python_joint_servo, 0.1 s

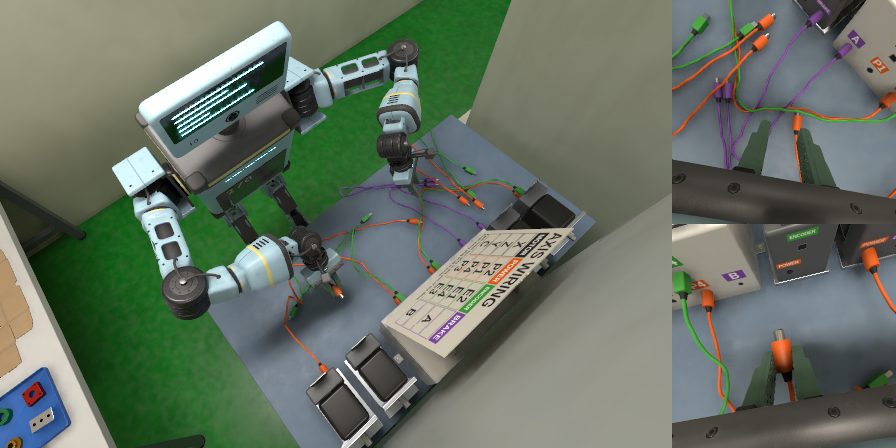R joints 121 16 -108 106 62 -74 97, 523 -24 129, 51 1 -86, 1 -100 0, 19. L joints 125 73 -103 129 67 -87 91, 448 378 172, 34 24 -91, 58 -82 0, 31. Torso joints 441. Base. Camera 800 -163 1198, -37 23 -90, 64 76 -7
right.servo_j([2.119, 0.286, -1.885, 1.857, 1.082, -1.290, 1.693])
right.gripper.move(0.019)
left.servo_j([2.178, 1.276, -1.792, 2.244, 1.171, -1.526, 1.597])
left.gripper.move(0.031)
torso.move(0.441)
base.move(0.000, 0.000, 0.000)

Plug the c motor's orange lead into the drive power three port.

right.servo_j([2.125, 0.299, -1.879, 1.859, 1.095, -1.296, 1.686])
right.gripper.move(0.000)
